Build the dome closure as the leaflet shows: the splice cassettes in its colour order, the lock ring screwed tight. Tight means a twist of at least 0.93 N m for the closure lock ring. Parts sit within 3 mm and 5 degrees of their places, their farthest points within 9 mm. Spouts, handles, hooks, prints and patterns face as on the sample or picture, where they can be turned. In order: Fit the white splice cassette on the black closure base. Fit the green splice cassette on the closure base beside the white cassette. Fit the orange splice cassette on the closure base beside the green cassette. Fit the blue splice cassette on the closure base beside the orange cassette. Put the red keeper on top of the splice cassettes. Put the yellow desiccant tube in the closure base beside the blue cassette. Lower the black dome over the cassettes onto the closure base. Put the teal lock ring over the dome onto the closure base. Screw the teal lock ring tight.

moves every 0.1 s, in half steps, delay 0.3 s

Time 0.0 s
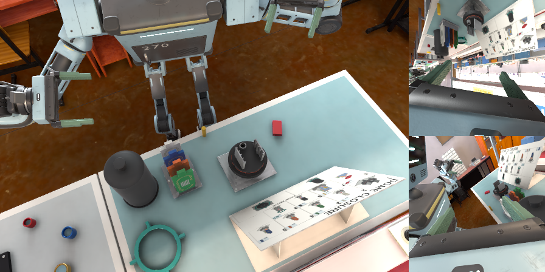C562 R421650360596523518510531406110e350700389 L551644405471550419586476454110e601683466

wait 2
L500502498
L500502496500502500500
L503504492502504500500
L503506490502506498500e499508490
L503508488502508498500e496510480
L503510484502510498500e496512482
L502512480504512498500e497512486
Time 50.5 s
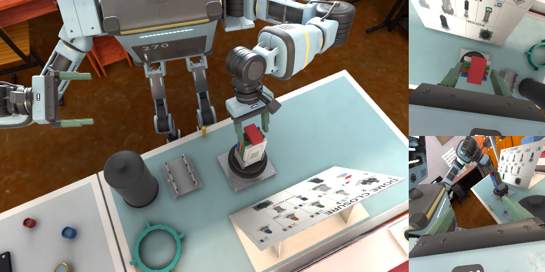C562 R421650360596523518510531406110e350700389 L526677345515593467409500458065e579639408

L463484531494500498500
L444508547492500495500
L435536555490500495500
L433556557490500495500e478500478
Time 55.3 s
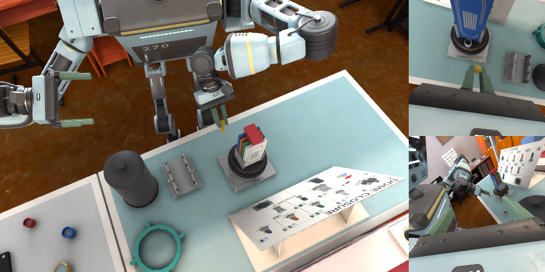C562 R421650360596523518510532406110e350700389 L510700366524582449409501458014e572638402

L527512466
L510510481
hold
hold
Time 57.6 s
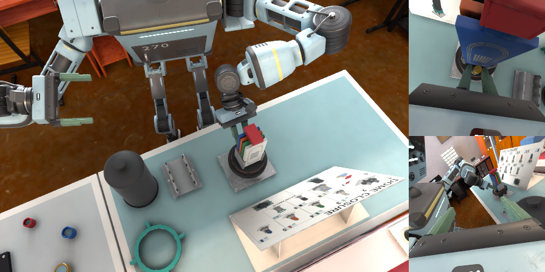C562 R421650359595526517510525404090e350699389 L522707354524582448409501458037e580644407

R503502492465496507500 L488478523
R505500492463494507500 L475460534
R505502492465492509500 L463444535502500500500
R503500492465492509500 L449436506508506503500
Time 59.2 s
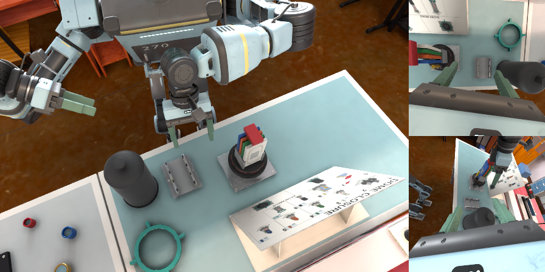C562 R424650352580560499544440433070e349682380 L483668335508593465402501480083e545626392

R505498492471482514500e492470497 L496496496
R503500492473484516500e494472498 L500500498
R501500492473484516500e494472498
R501500492473482516500e492470499
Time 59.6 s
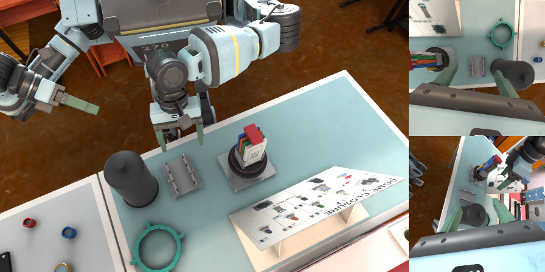C562 R424650350574567494558432455070e348676379 L479664331506594467402500483083e540625391

R501498490473480516500e498476496
R503498492473478516500e502478494
R503500492475480516500e498474498
R501500492475480516500e502474496
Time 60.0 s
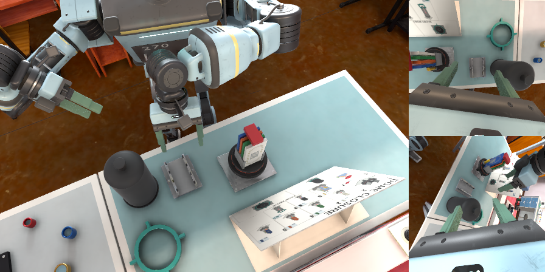C562 R424650348566574489571433479070e347670379 L479664331506594466402500483083e540625391

R501500492474478518500e502472496
R503500492476478518500e500466498
R501498492476478518500e500472498
R501498492476476518500e502470498
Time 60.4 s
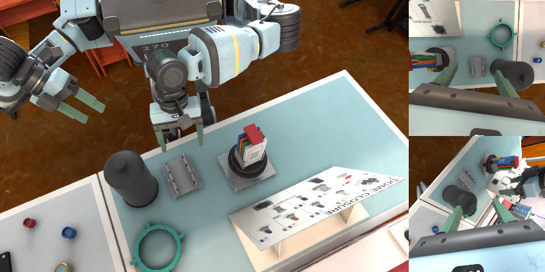C562 R425650347558580485581441505070e347664378 L479664331506594466402500483083e540625391

R501498492478476518500e502474498
R501498492480478518500e504470498
R503500490480476520500e504470498
R503498490480476520500e508470497
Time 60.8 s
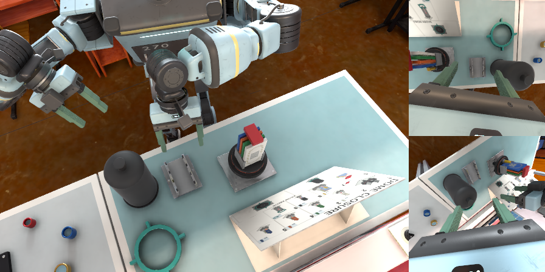C562 R425650345550584480585456529070e348658378 L479664331506594466402500483083e540625391

R501498492480476520500e506470499
R501498492482474521500e504468500
R501500492484476521500e508478495
R501498494484478519500e508478499
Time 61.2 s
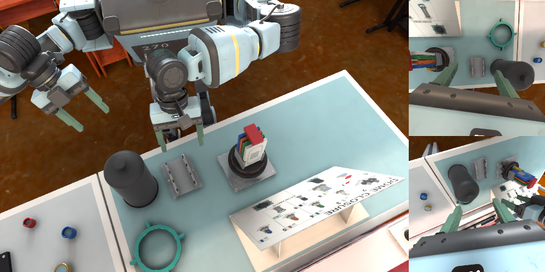C562 R426649343541588476583475550070e349651377 L479664331506594466402500483083e540625391

R501500494489480517500e504476502
R501498494491484515500
R500498496491486511500
R500496498494492505500
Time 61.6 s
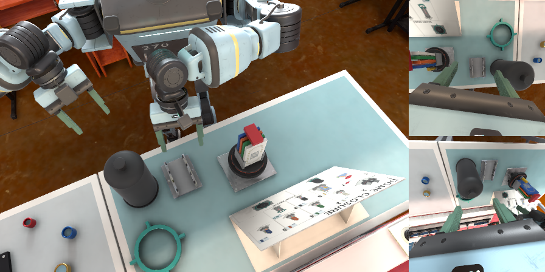C562 R426649341532591473575493566070e350646377 L479664331506594466402500483083e540625391

hold
hold
hold
B500497500
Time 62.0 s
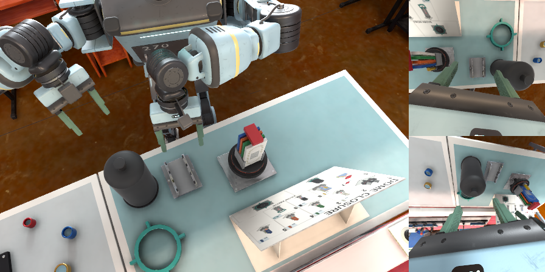C562 R425649341529591471571500571070e351645377 L479664331506594466402500483083e540625391

B500492500
B500485500
R496502500 B500480500
B500475500
B500471500
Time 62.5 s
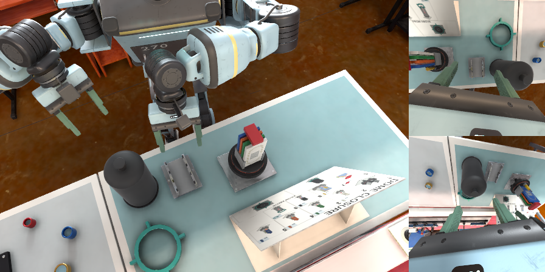C562 R423649340529591471571500571070e348645376 L476664331506594466402500483083e537625390

B500469500
B500467500
B500465500
B500465500
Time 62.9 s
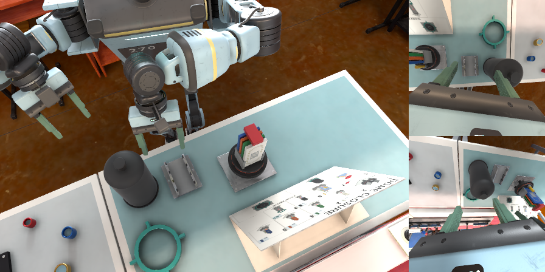C562 R410649338529591471571500571070e336645374 L464664329506594466402500483083e524625388

B500466500
B500469500
B500472500
B500477500
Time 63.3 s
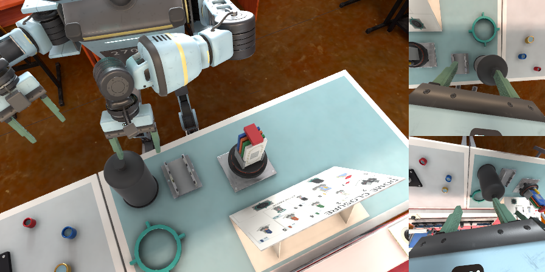C562 R395649336529591471571500570070e320645372 L448664326506594466402500483083e509625386

B500481500
B500486500
B500492500
hold
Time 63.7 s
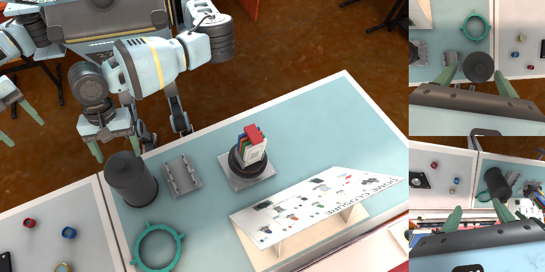C562 R384649334529591471571500571070e310645370 L437664325506594466402500483083e498625384

hold
hold
hold
hold
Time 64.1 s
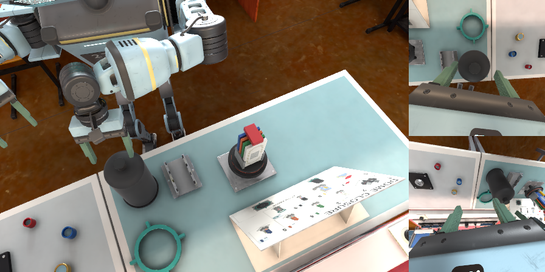C562 R382649334529591471571500571070e308645370 L436664324506594466402500483083e496625384

L498516504
L498534506
L498542504
L500538502
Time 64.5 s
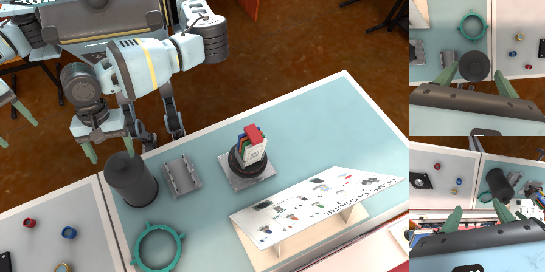C562 R382649334529591471571500571070e308645370 L435665325506594466402500483083e497626384

L500522500
hold
hold
L500512498
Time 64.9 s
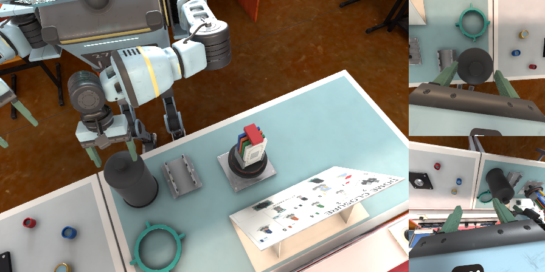C562 R382649334529591471571500571070e308645370 L435673325506594466402500483083e498629383

L502524494
L502528496
L500526498
L500516500
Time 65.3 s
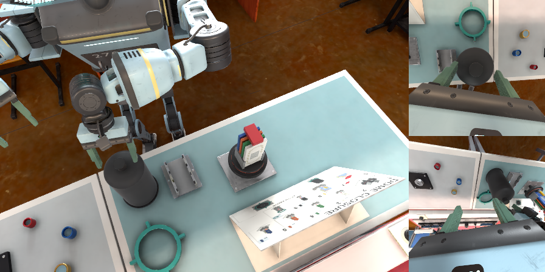C562 R382649334529591471571500571070e308645370 L435675325506594467402500483083e498630382

hold
hold
hold
L500500500500500500460
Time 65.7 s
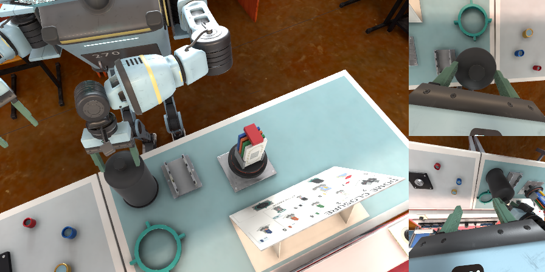C562 R382649334529591471571500571070e308645370 L436679324506594466402500483083e499632382

L500500500500500500460
L500500500500500500460
L500500500500500500460
L500500500500500500460
L500500500500500500467
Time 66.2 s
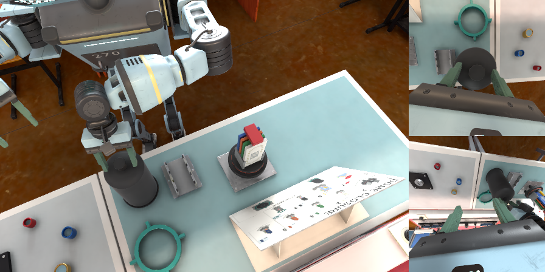C562 R382649334529591471571500571070e308645370 L436679324506594466402500483053e499632382

hold
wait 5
L500490500
L500472500
L504446500
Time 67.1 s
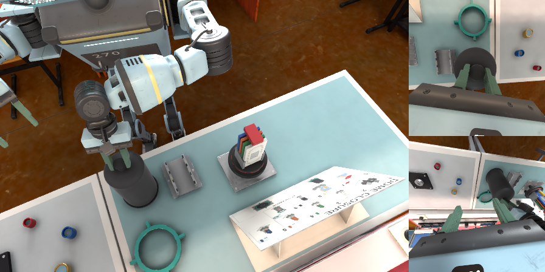C562 R382649334529591471571500571070e308645370 L436679324506594466402500483032e499632382

L514422503
L533410509500498498500
L553414513500494500500
L569422516500492500500
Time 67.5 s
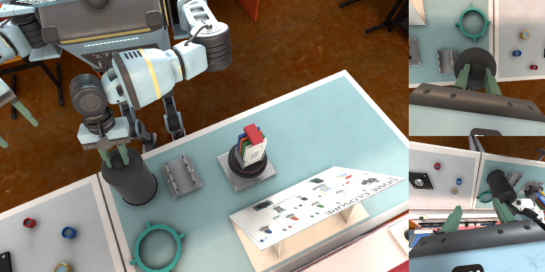C562 R382649334529591471571500571070e308645370 L437668325506594467402500483032e499628383

L579428517500492500500
L581432519500494500500e547470538
L581432519500494500500
L581432519500492500500
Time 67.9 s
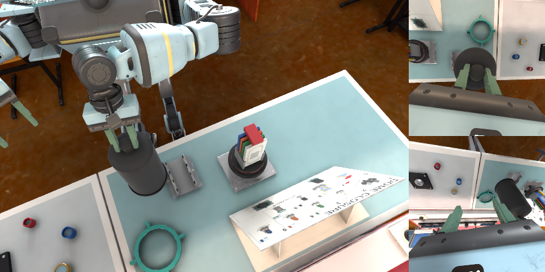C562 R382649334529591471571500571070e308645370 L451651328508594467402500478032e507621390

L581432519500492500500
L581434517498492498500
L583434517498492498500
L583436519500492500500
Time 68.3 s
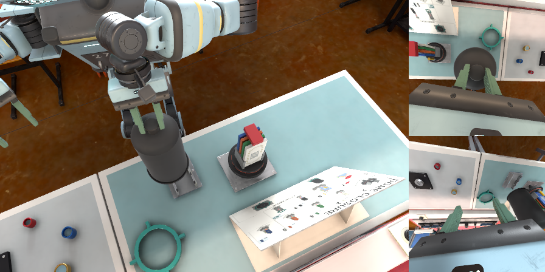C562 R382649334529591471571500571070e308645370 L469636332509594468404500473032e516615398

L585438521500492500500
L589440522500492500500
L589446520500492500500e519482534
L593456520500492500500
